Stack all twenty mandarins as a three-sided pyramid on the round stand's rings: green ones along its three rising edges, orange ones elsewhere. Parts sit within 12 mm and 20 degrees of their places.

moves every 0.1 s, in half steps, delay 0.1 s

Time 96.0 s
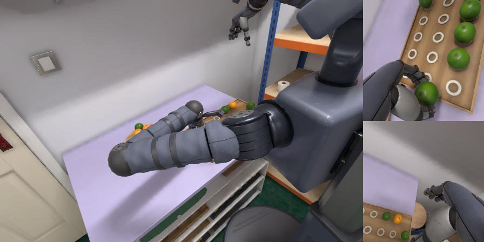C538 R559561464500600500463500593096t515488623i521606624m504606625r487607622l472604602e643542453 L504653414497597477489477403041t515480624i524424625m506424625r491460559l479461553e452594338

L399476520500512500500r499499498l500499499
L399478520500510500500
L399480520502510501500
L397482519502512501500r500499499l500499499
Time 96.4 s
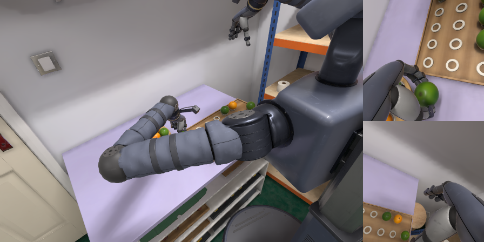C538 R559561464500600500463500593096t515488623i521606624m504606625r487607622l472604602e643542453 L482648418496597477481477405041t515480624i524424625m506424625r490459557l479460552e452589331

L397482519500512500500
L397484519499510502500e498492506
L399486520501512503500r500499499l500499499e498492518
L399488520502512501500
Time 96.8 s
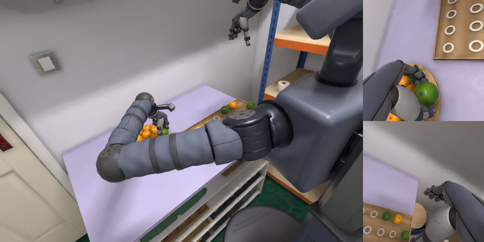C538 R559561464500600500463500593096t515488623i521606624m504606625r487607622l472604602e643542453 L459644422494597478473477407041t515480624i524424625m506424625r490459557l478459551e451588332

L399490520500512500500
L405494517499512502500
L415496516501510503500
L434502514502510501500
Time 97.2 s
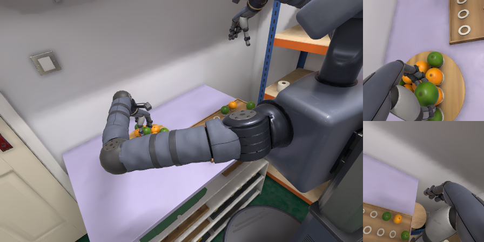C538 R559561464500600500463500593096t515488623i521606624m504606625r487607622l472604602e643542453 L439643426492597479465477409041t515480624i524424625m506424625r490458556l478458551e451589339

L454506508500508500500
L476504504
hold
hold
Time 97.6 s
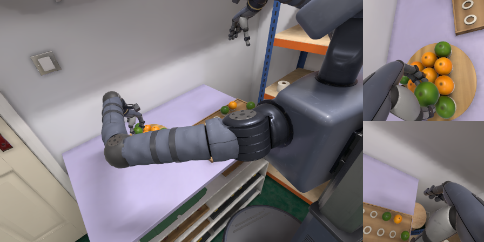C538 R559561464500600500463500593096t515488623i521606624m504606625r487607622l472604602e643542453 L433644427492597479462477410041t515480624i524424625m506424625r490458556l478458551e452590343

hold
L499520497501500503500
L499540494
L499542494
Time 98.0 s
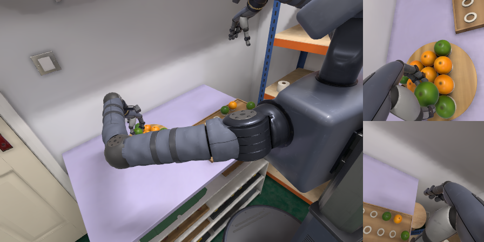C538 R559561464500600500463500593096t515488623i521606624m504606625r487607622l472604602e643542453 L432648427490597479462477410041t515480624i524424625m506424625r490458556l478458551e452591343

L498530499t500488498i500506499m500507499r500499500
L500518500t500496500i500502500m500502500
L502508501t500501500i500499500m500499500r500501500
L502502501t500502500i500498500m500498500r500501500
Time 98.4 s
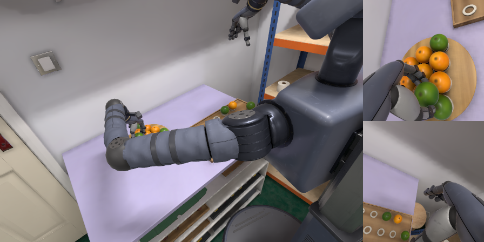C538 R559561464500600500463500593096t515488623i521606624m504606625r487607622l472604602e643542453 L432653427490597479462477410044t515482625i524423626m506424625r490458556l478458551e452593343

Lt500503500i500497500m500497500
L500496500t500503500i500496500m500496500
L502490501t500505500i500496500m500495500r500500503l500501503
L505478503i500498500m500497500r500501503
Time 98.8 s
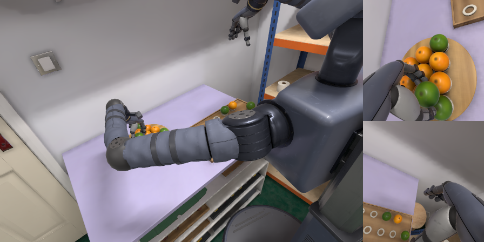C538 R559561464500600500463500593096t515488623i521606624m504606625r487607622l472604602e643542453 L432652427490597479462477410052t515486624i524419626m506419625r490458557l478459551e452593343

L513470506m500499500r500501507l501502506
L540470512501500498500l500501503
L567476518t500503500i500497500m500497500e498488496
L588482522503500499500r500500502l500500502
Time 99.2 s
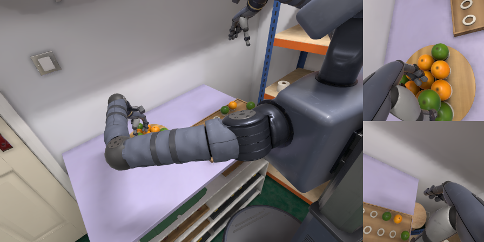C538 R559561464500600500463500593096t515488623i521606624m504606625r487607622l472604602e643542453 L438647429491598480462478410055t515488624i524418626m506418625r490460563l478460556e452592342

L601486525504498498500r500500502
L607492527504498498500
L607494527504498498500r500500502l500500502
L607496527504500498500
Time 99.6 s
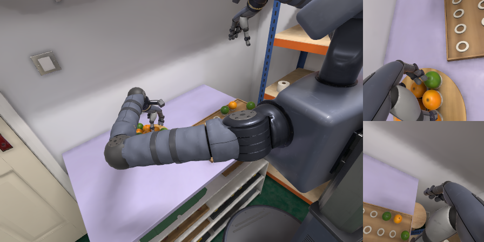C538 R559561464500600500463500593096t515488623i521606624m504606625r487607622l472604602e643542453 L462644435492598482463481409060t515491624i524415626m506415625r490460565l478460558e452591343

L605496526504500498500
L605498526504498498500l501500501e504502534
L605500526504498498500
L604500527504498498500
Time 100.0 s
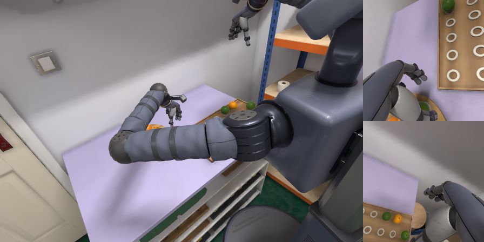C538 R559561464500600500463500593096t515488623i521606624m504606625r487607622l472604602e643542453 L485644441493599485463484408061t515491624i524415626m506415625r490460566l479461560e453592351

L605500526504498498500
L605500526
L605502526504500498500
L605502526506498499500
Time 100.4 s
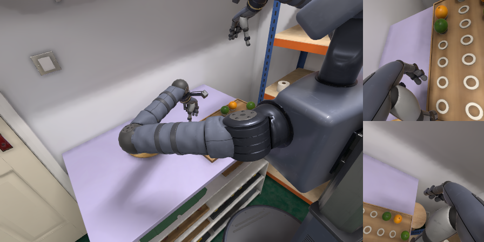C538 R559561464500600500463500593096t515488623i521606624m504606625r487607622l472604602e643542453 L505644446494599487464486408061t515491624i524415626m506415625r490460566l479461560e456595360

L605502526506498499500
L605504526e537512572
L605504526504500498500
L604504527504498498500
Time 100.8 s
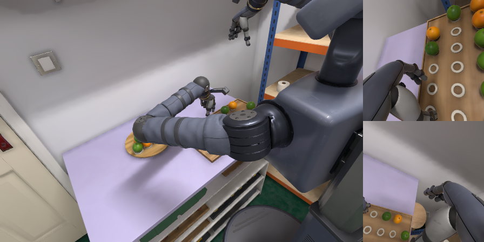C538 R559561464500600500463500593096t515488623i521606624m504606625r487607622l472604602e643542453 L530645452496599490465489407061t515491624i524415626m506415625r490460566l479461560e465600379

L605506526504498498500
L605506526506498499500
L605506526
L605506526503498499500e573512564
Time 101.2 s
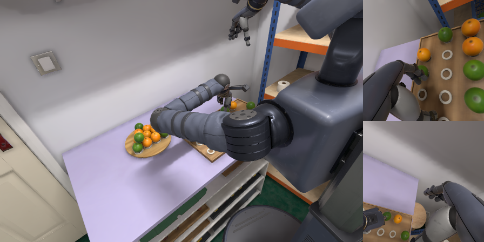C538 R559561464500600500463500593096t515488623i521606624m504606625r487607622l472604602e643542453 L553646458497600493466492406061t515491624i524415626m506415625r490460566l479461560e479604394

L605508526504498498500e576508559
L605508526506500499500e579508554
L603510525506500499500e583508549
L603512525506498499500
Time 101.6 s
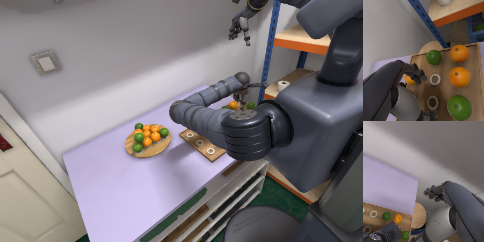C538 R559561464500600500463500593096t515488623i521606624m504606625r487607622l472604602e643542453 L575648463497600496467495406061t515491624i524415626m506415625r490460566l479461560e496606406

L602514526504498498500
L597516523504498498500e583496533
L585518520507498497500e572482528
L564520516e556490517
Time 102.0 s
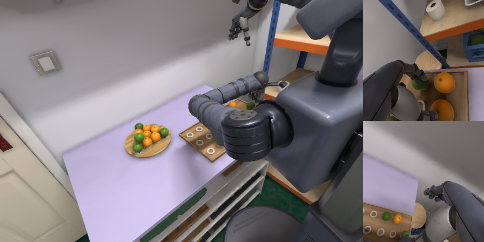C538 R559561464500600500463500593096t515488623i521606624m504606625r487607622l472604602e643542453 L596652469499600498468498405061t515491624i524415626m506415625r490460566l479461560e514605413

L541520510
L520514506
hold
hold
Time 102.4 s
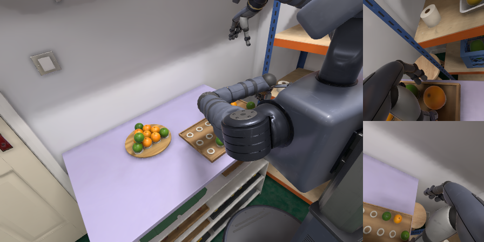C538 R559561464500600500463500593096t515488623i521606624m504606625r487607622l472604602e643542453 L602655470499600499468499405061t515491624i524415626m506415625r490460566l479461560e520605414

hold
hold
L499518502501498498500t500499500
L498536503502498497500
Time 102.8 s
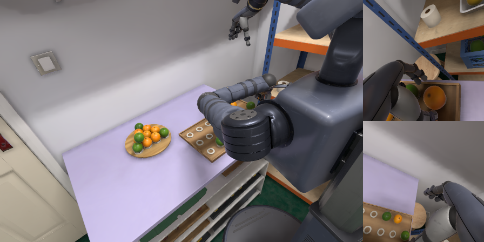C538 R559561464500600500463500593096t515488623i521606624m504606625r487607622l472604602e643542453 L602656470500600500469500405061t515491624i524415626m506415625r490460566l479461560e520606414

L499542502t500495500i499502500m500503500r500500499l500500499
L499538502t500497500i500503500r499500500l500501500
L500526500t500489500i500511500m500511500
L501512498t500489500i500512500m500512500
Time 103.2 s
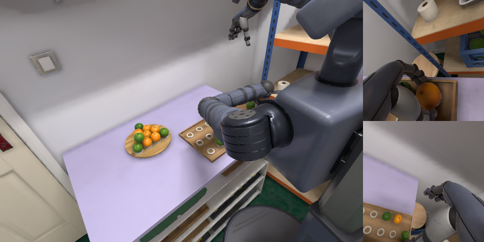C538 R559561464500600500463500593096t515488623i521606624m504606625r487607622l472604602e643542453 L601663471501600500469500405055t515487624i524418626m506418625r490460566l479461559e520610413

L500504500t500489500i500512500m500512500
L500502500t501497499i499500499m500499499r500500499
L500500500t501490498i499502499m500501498r500500497l500499498
L500496500t502483497i499504499m500504498l501500497
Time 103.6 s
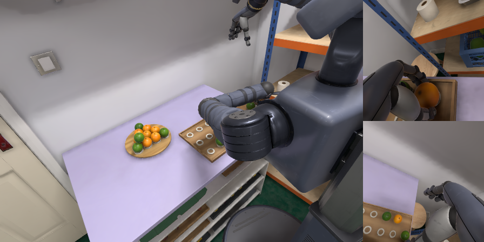C538 R559561464500600500463500593096t515488623i521606624m504606625r487607622l472604602e643542453 L601664471501600500469500405045t515484624i524423625m506423625r490460565l479461559e520611412

L500480500t501484497i499506499r500500497l501499497
L498462499t501483497i499510498m500509498r500500497l501499497
L483446496502502501500i499511498m500510498e476468508
L464438493500504500500r500500497l500500498
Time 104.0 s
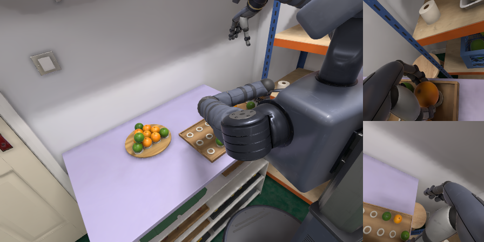C538 R559561464500600500463500593096t515488623i521606624m504606625r487607622l472604602e643542453 L600657471500600501469501405043t515481624i524424625m507424625r490460562l479460555e518607413

L434446488500506500500r500499497l500500498
L407460482500508500500
L392472482500508500500r500499497l500499498
L391478481498508499500e400478459
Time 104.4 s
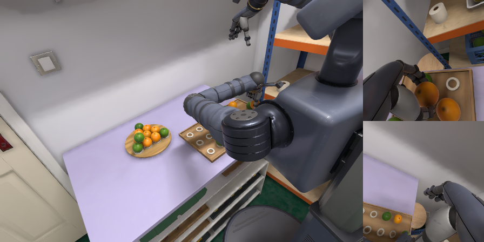C538 R559561464500600500463500593096t515488623i521606624m504606625r487607622l472604602e643542453 L582648468501600501464502407042t515482624i524424625m507424625r490459559l478460553e500603409

L392482479497508501500
L391482481499508502500r500499499l500499498
L391486481500508500500
L391488481500508500500
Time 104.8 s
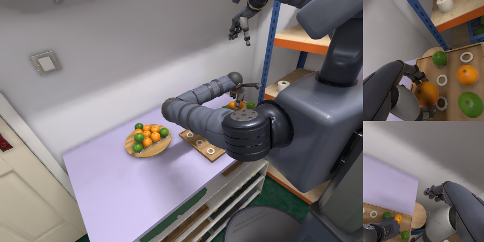C538 R559561464500600500463500593096t515488623i521606624m504606625r487607622l472604602e643542453 L559644463500600501459501409042t515482624i524424625m507424625r490458557l478458551e480599397

L392490479498508499500r500499499
L391490481497508501500e433480427
L391492481499508502500e440476427
L391492481500506500500e449478428
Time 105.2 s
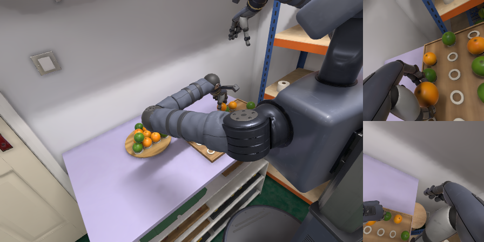C538 R559561464500600500463500593096t515488623i521606624m504606625r487607622l472604602e643542453 L538642460500600501454501411042t515482624i524424625m507424625r490457556l478458551e469597386

L391492481500506500500
L391492481500508500500
L389494480500508500500
L389496480500508500500
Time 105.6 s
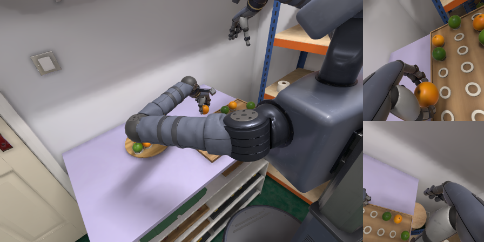C538 R559561464500600500463500593096t515488623i521606624m504606625r487607622l472604602e643542453 L512641455501600501449501414042t515482624i524424625m507424625r490457556l478458551e457593366

L391496481499508502500
L391496481499508502500
L391498481500508500500
L391498481500508500500e491492463
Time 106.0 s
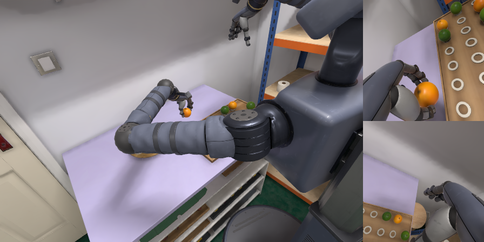C538 R559561464500600500463500593096t515488623i521606624m504606625r487607622l472604602e643542453 L488640451501600501444501417042t515482624i524424625m507424625r490457556l478458551e454592355

L391498481499508502500e493490474
L391500481499506502500e496496481
L391502481500508500500e499502487
L389502480500508500500e499498497
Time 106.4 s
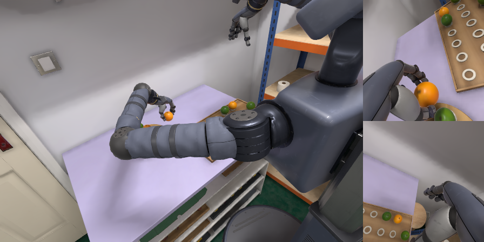C538 R559561464500600500463500593096t515488623i521606624m504606625r487607622l472604602e643542453 L465640447501600501439501421042t515482624i524424625m507424625r490457556l478458551e453591351

L391504481499508502500
L392506482499508502500
L401510483500508500500
L411514482500508500500
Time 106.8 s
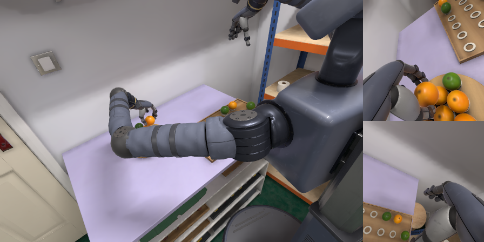C538 R559561464500600500463500593096t515488623i521606624m504606625r487607622l472604602e643542453 L442642443501600501435501424042t515482624i524424625m507424625r490457556l478458551e454592354

L432516487499506502500
L454518494499504502500
L477510499
L493502500
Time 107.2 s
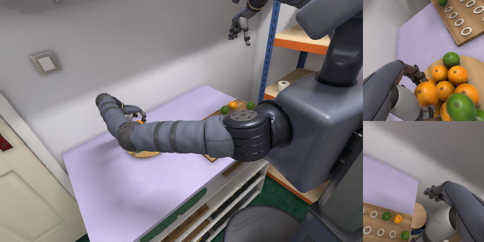C538 R559561464500600500463500593096t515488623i521606624m504606625r487607622l472604602e643542453 L431645441501600501432501426042t515482624i524424625m507424625r490457556l478458551e455593360

hold
hold
L498516496499502502500
L497532493498502503500
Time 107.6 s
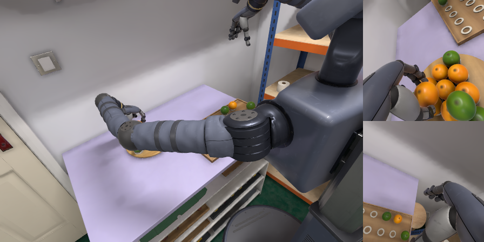C538 R559561464500600500463500593096t515488623i521606624m504606625r487607622l472604602e643542453 L431645441501600501432501427042t515482624i524424625m507424625r490457556l478458551e456593361

L500536493
L502530494t500487498i500507499m499506498
L502518497t500496500i500502500m500502500
L501510498t500501500i500499500m500499500
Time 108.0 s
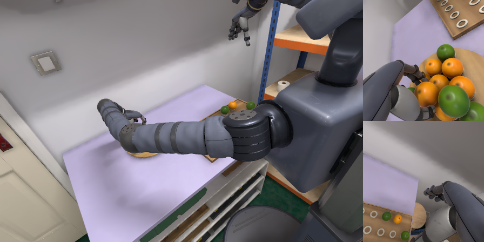C538 R559561464500600500463500593096t515488623i521606624m504606625r487607622l472604602e643542453 L430652439499600499431499427043t515482624i524424625m506424625r490457556l478458551e456595361

Lt500502500i500498500m500498500
Lt500503500i500497500m500497500
L500496500t500503500i500496500m500496500
L500490500t500504500i500496500m500496500r500500503l501502504
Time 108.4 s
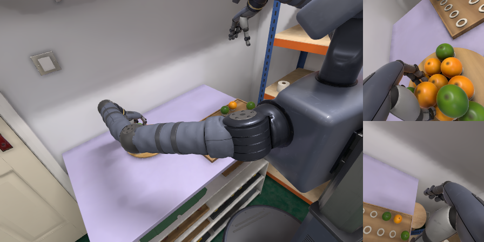C538 R559561464500600500463500593096t515488623i521606624m504606625r487607622l472604602e643542453 L430653439499600500432499427050t515485624i524421625m506421625r490457556l478458551e456596361

L502478501r500501504l500501503
L507464500r500502507l501502506e493480488
L531456504500498500500r500501504e489476469
L558456507500494500500t500503500i499497500m500497500r500499503l500500502
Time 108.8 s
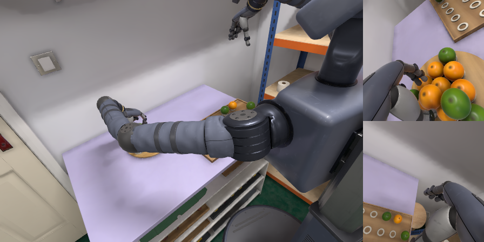C538 R559561464500600500463500593096t515488623i521606624m504606625r487607622l472604602e643542453 L433646440499600500432499427055t515488624i524418625m506418625r490459562l479461556e455592358

L584466510500490500500r500500502l500500502
L598474511501488498500i500498500
L607484512501490498500
L608490514501490498500r500500502l500500502
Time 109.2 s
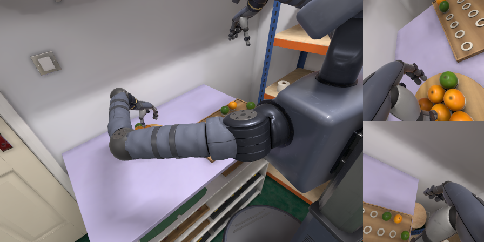C538 R559561464500600500463500593096t515488623i521606624m504606625r487607622l472604602e643542453 L453640442499600500438499422060t515491624i524415625m506415625r490459564l478461558e452591349

L608494514500488500500r500500502e498494489
L607494515500488500500r500501501e498490499
L607496515501488498500l501500500
L608500514501488498500
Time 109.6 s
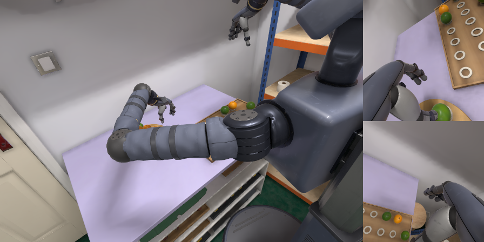C538 R559561464500600500463500593096t515488623i521606624m504606625r487607622l472604602e643542453 L476639445499600500445499417061t515491624i524415625m506415625r490460566l478461560e452590348

L608502514501490498500
L606502514500490500500
L606504514500488500500
L608506514501488498500e514504552
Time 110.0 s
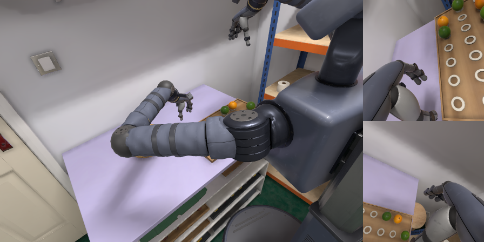C538 R559561464500600500463500593096t515488623i521606624m504606625r487607622l472604602e643542453 L499640448499600500452499412061t515491624i524415625m506415625r490460566l479461559e454591355

L608506514501488498500
L608506514500488500500
L608508514498488499500
L606510514500488500500
